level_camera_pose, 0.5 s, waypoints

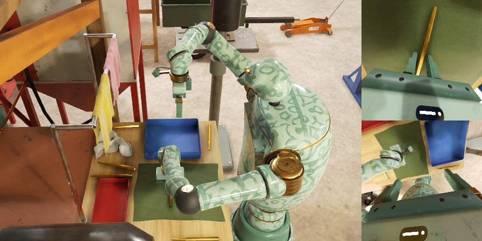R -6 865 1064, 0 100 0, -1 0 100, 110. L -42 1221 934, 1 100 1, 100 -1 1, 24. Base. Camera 1235, 0 66 75, 100 0 0
R499716516500600500499500600110 L489805483501600501600499501024 B500500500

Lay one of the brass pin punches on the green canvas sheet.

L490799483
